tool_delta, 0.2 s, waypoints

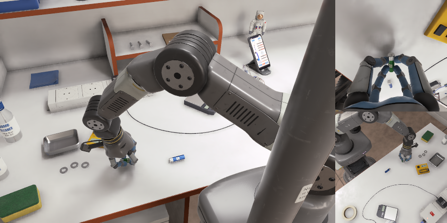R -127 627 530, 16 96 21, 58 -26 77, 17, tips 0 -15 122, 16 0 123, 0 16 123, -14 0 123. Camera 662, -1 64 77, 100 1 0

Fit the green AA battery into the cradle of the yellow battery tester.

R518510483501503462486t500507496i487501494m498483491r515500492
